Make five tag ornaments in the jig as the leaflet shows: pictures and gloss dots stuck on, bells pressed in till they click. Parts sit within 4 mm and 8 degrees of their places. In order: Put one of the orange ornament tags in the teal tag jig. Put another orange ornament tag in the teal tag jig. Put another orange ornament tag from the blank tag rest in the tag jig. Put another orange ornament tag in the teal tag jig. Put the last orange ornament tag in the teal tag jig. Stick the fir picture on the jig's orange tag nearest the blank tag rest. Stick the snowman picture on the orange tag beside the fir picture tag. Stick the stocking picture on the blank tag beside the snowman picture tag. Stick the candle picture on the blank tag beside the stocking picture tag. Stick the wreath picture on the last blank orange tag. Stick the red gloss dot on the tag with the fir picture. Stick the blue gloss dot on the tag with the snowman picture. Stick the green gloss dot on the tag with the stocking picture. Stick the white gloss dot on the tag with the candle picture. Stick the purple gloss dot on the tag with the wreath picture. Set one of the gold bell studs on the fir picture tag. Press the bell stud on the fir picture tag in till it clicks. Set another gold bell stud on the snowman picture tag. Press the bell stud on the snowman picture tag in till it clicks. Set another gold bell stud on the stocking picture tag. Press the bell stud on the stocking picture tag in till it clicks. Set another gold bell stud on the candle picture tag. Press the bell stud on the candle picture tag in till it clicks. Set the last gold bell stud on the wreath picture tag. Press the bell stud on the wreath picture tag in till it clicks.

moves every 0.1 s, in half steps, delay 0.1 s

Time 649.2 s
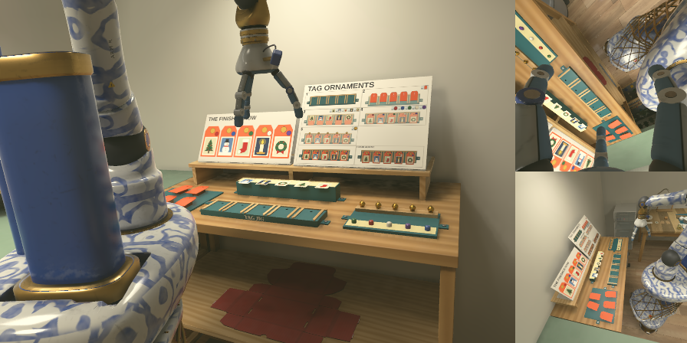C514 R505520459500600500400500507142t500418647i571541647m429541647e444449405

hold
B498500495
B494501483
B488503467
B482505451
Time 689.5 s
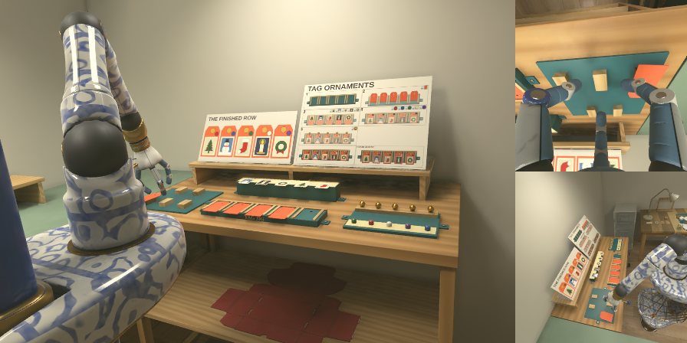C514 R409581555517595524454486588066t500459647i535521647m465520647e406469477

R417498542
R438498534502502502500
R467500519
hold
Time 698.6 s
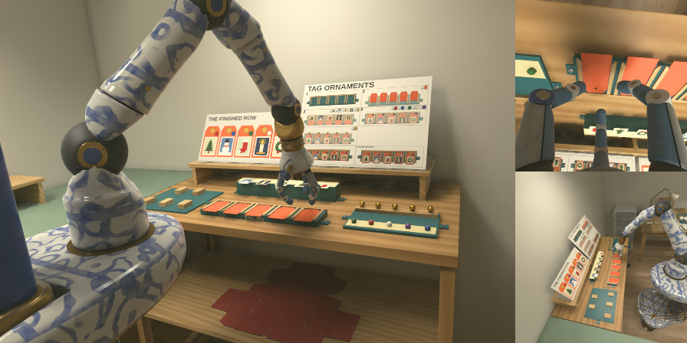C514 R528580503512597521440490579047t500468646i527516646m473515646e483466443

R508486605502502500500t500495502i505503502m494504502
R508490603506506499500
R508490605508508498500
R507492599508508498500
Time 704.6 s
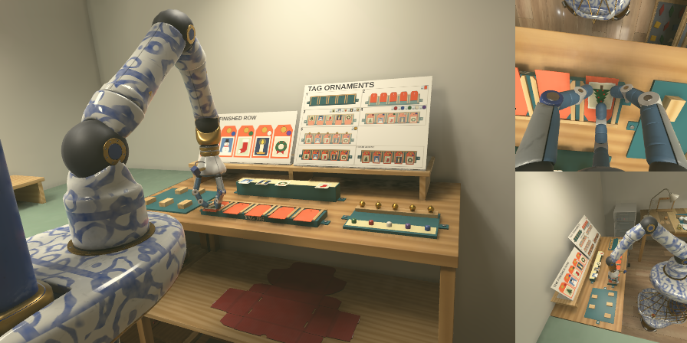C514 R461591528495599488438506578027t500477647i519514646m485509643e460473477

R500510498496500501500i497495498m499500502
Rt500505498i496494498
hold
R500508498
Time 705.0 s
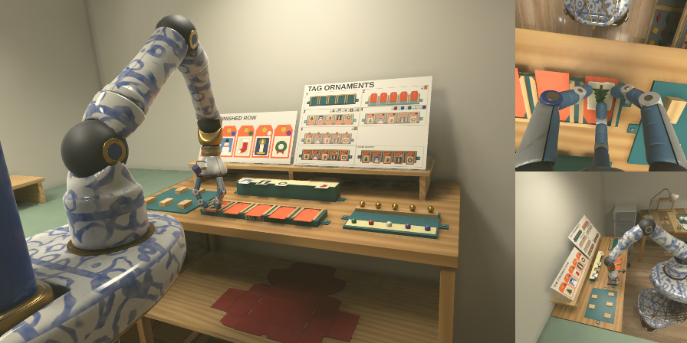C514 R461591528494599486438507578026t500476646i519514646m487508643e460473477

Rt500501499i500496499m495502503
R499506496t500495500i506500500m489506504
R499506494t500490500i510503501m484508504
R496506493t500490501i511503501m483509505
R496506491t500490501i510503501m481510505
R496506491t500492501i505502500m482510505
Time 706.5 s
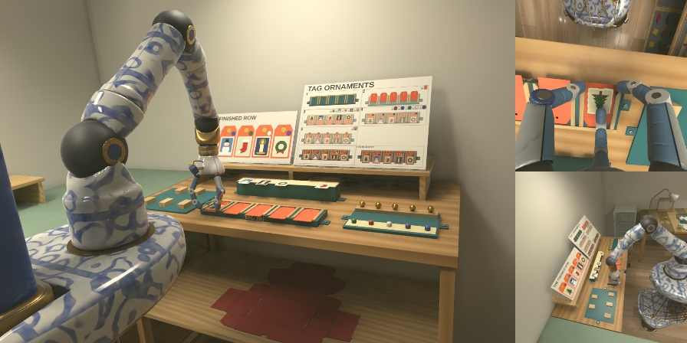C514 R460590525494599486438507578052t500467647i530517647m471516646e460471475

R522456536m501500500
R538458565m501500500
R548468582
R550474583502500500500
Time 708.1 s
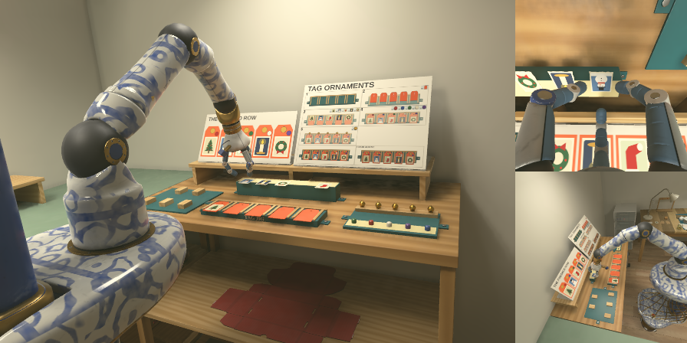C514 R485576567513596526446485583050t500467647i528516646m472517647e460477481

hold
R502518500500500502500
R502534500
R500536500
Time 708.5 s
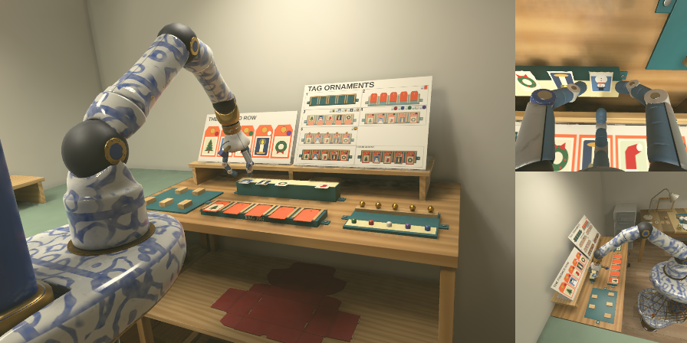C514 R485578567513596526446485583050t500467647i528516646m472517647e461479482

R498526500
R500514498
hold
R500500500
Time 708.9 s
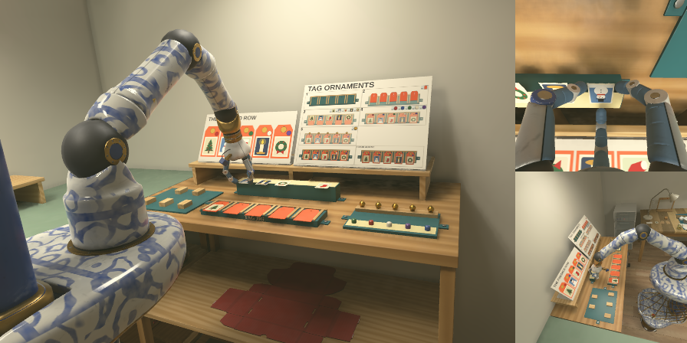C514 R485583567513596526446485583050t500467647i528516646m472517647e461481483

hold
Rt500503500i498499500m503498500
Rt500509500i493496500m507495500
Rt500507500i495497500m505497500
Rt500503498i495497498m504498498
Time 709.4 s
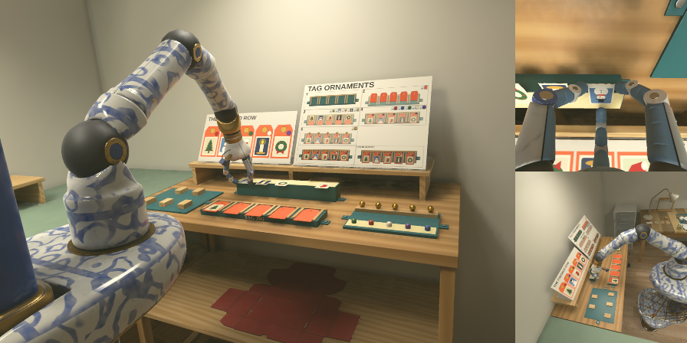C514 R485583567513596526446485583042t500472647i526515647m476514647e461481483

Rt500506498i493495498m506496498
Rm506497498
hold
hold
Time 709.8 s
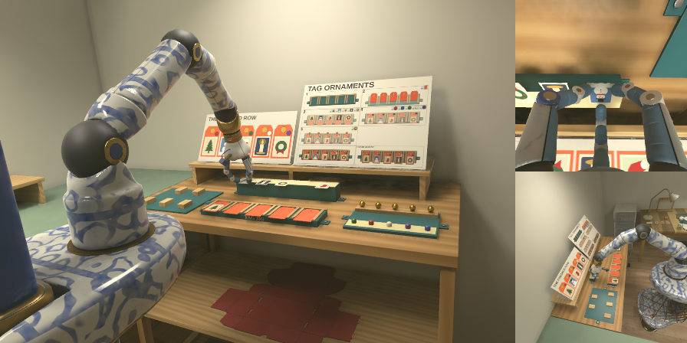C514 R485583567513596526446485583030t500476646i520513646m482511645e461480483

hold
hold
R502498500
R501488496
R497480486i498498499m499500500
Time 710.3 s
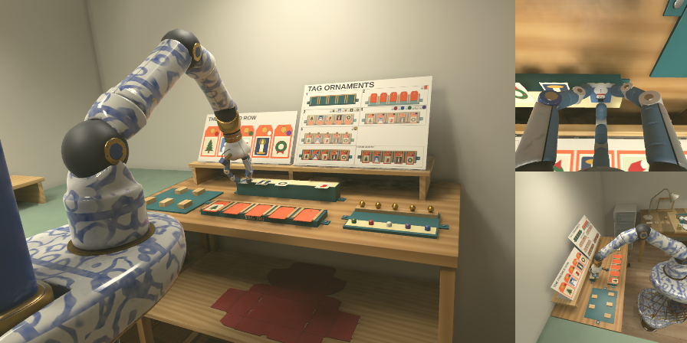C514 R485582566513596526446485583029t500476646i520512646m483510644e461480482

R489484459t500501500
R485496430
R483506410496500501500
R483510401493500504500
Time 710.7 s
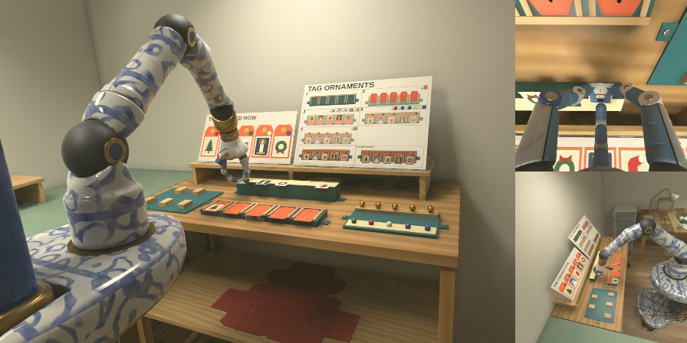C514 R482581553513596526445485583030t500476646i520512646m482510645e459470475

R485514399491498504500
R487514399491498504500
R487514399488498503500
R487514402488498503500
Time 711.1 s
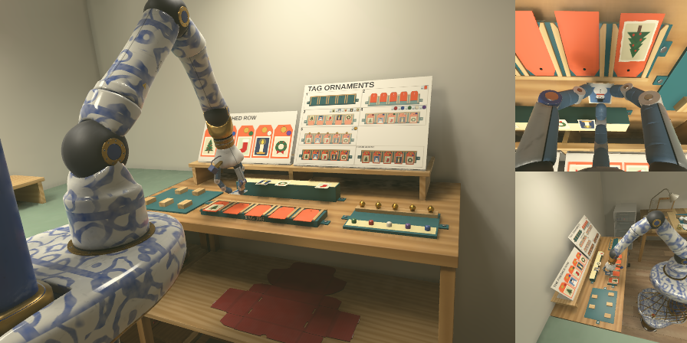C514 R479584531511597520445489583030t500476646i520512646m482510645e458462466

R491514420491498504500t500502499i498498499
R493510440493498504500m501500500
R497506468i499498499m500500501
R498500490t500501500
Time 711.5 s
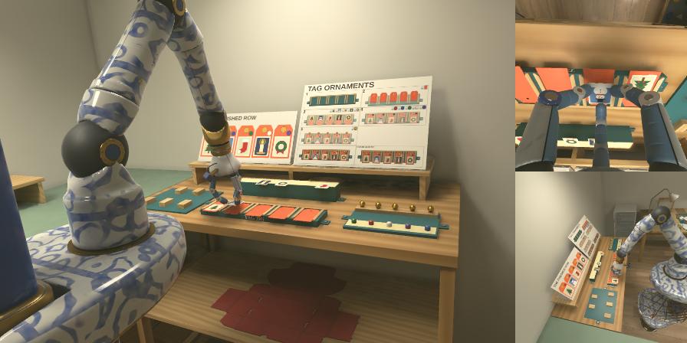C514 R477586518509598516444492582029t500476646i520513646m482510645e458459461

hold
R500500500m499500500
R500504500t500501499i499499500
R502516500496498501500
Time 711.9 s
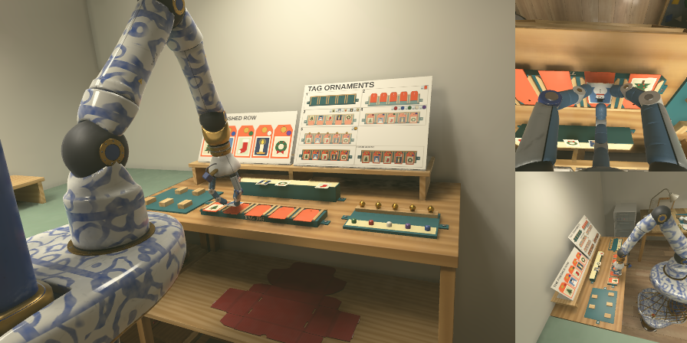C514 R477586518509598515444492582030t500476646i520512645m482510645e458459462

R502526500493496504500
R505522503483496508500
R506510507474498514500
R506504507469500517500
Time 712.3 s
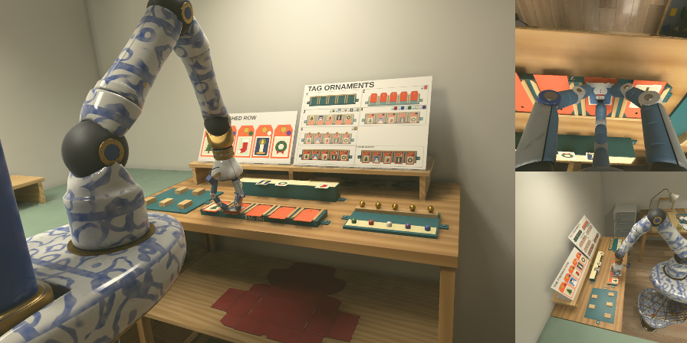C514 R478590518503600504442499582030t500476646i520513646m481510645e463465466

R504506507469500517500
R501510504476500511500
R500512502487500507500
R500512498493500504500
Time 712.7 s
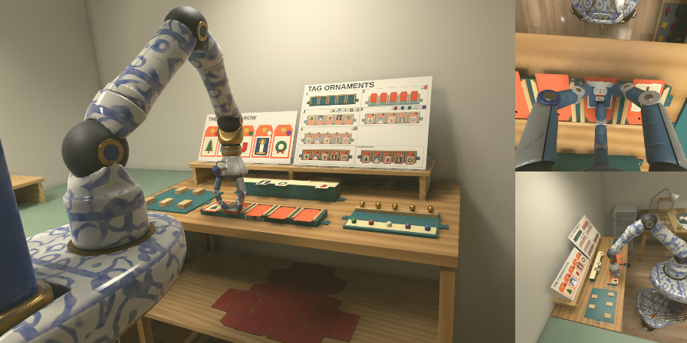C514 R478591519494599487442507581030t500475646i521513646m484509643e468472471

Rt500503499i497497499m498502502
Rm497502502
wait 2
Rt500500499i500498499m494504503
R500504498t500495500i505501500m488507504
R499504494t500492501i509503501m485509505
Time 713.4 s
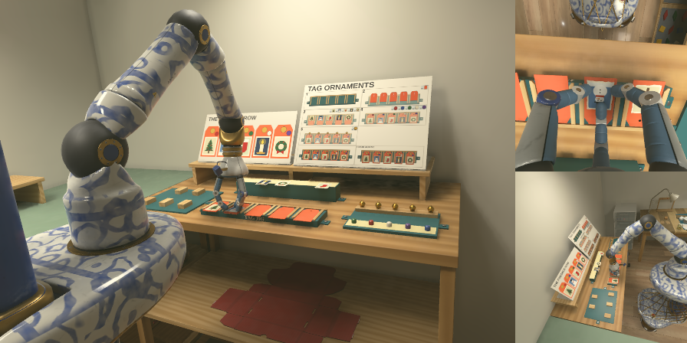C514 R478591519493599486442507581028t500474646i520513646m486508642e468472471

R496504493t500492501i510504501m484509505
R496504493t500493501i509504501m482510505
R496506493500500500500i506504500m482510505
R498506490t500499500i501501500m483510505
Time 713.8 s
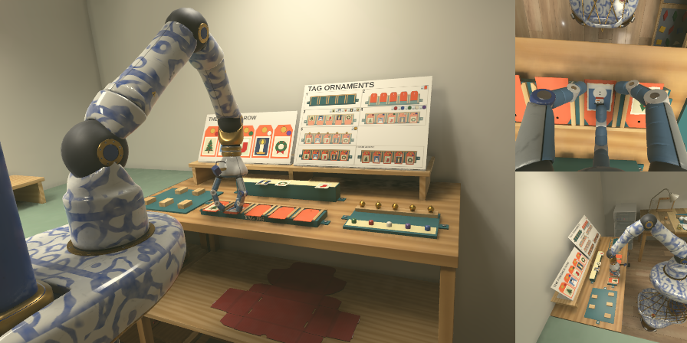C514 R477591518493599486442507581047t500466646i530517646m478513643e468471470

R498508490m483509505
Ri498499500m484508505
Rm485508505
R500510498m485508505
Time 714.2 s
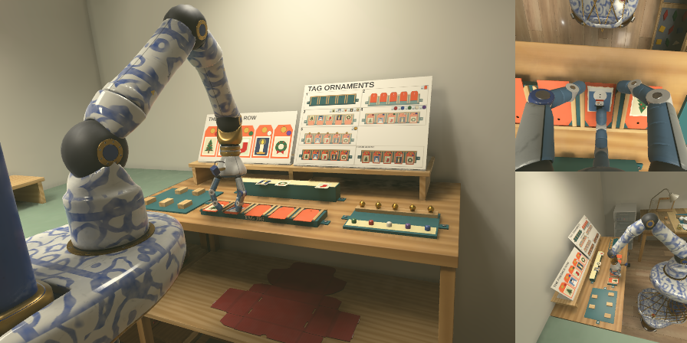C514 R477590517493599487442507581052t500466646i530517646m473516644e468470469

Rm485508505
R500506500t500502500i499499500m492504504
R502488500t500507498i492495497m504497500
R511466502t500516495i480488492m517490494
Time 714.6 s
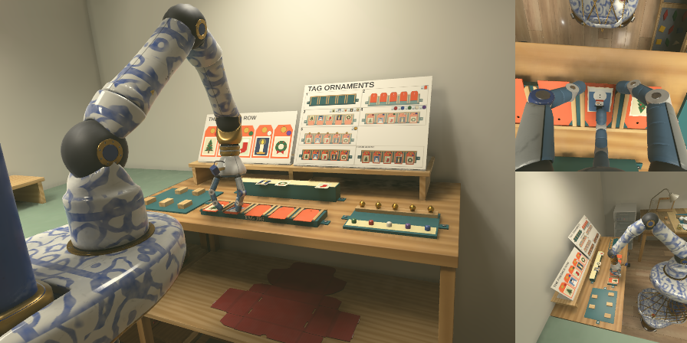C514 R477590516493599487442507581051t500467646i529516646m472517646e467469469

R541458512t500499501i501501501m501500500
R574466519m495503502
R595478525
R602482525
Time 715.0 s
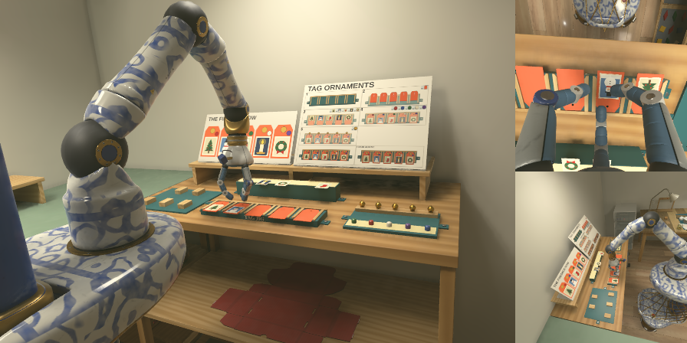C514 R488582519493599486442507581045t500469647i526515646m474515646e472471467

R602482525t500499500
R603484525502500498500
R601488523511502494500
R599490522520504490500
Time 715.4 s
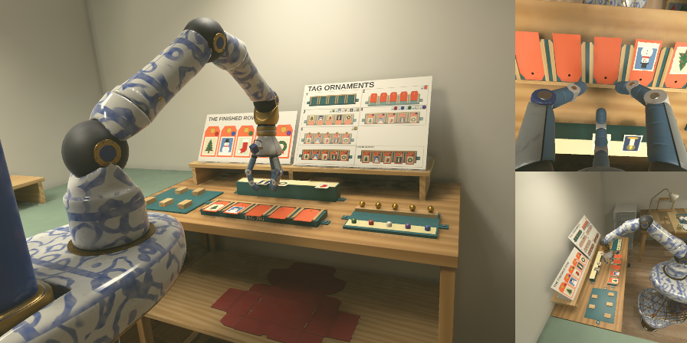C514 R510579525493599487442507581050t500467647i528516647m472516647e480481469

R597492522529504484500
R597494522533504483500
R597494522535504482500
R594494521533504483500
